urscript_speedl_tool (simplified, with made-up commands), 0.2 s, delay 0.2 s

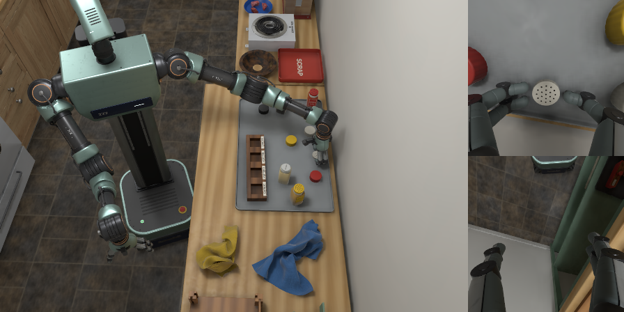R -385 1354 484, 0 100 0, 95 0 31, 126, tips 0 -75 146, 12 74 147, -12 74 147. L 348 1441 957, 0 100 0, -15 0 99, 48, tips 0 33 130, 12 -32 130, -12 -32 131. Base. Camera 2309, -1 83 55, 100 1 0

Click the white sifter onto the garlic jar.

right: speedl(in_tool([0.000, 0.000, 0.000, 0.00, 0.00, 0.00]), a=5)
right: rq_move(0)
right: set_thumb([0.000, 0.000, 0.000])
right: set_index([0.000, 0.000, 0.000])
right: set_middle([0.000, 0.000, 0.000])
left: speedl(in_tool([0.000, 0.000, 0.000, 0.00, 0.00, 0.00]), a=5)
left: rq_move(174)
left: set_thumb([0.000, -0.010, 0.000])
left: set_index([0.000, 0.010, 0.003])
left: set_middle([0.000, 0.012, 0.000])
set_base([0.000, 0.000, 0.00])
